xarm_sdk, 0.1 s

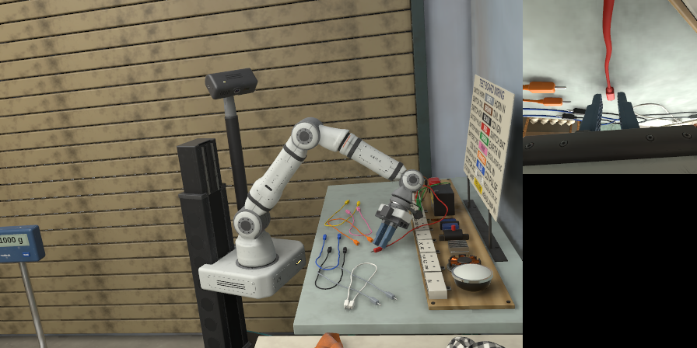R 556 -20 845, -33 -56 -77, 86 -51 0, 21. Base. Camera 1146 -1566 1534, -53 81 -25, 85 51 -12
arm.set_servo_cartesian([556.3, -20.1, 845.3, 179.8, 40.0, 59.4])
arm.set_gripper_position(161)
base.move(0.0, 0.0, 0.0)

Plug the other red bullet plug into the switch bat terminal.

arm.set_servo_cartesian([554.2, -23.0, 837.5, 179.8, 39.9, 59.4])
base.move(0.1, 0.0, 0.0)
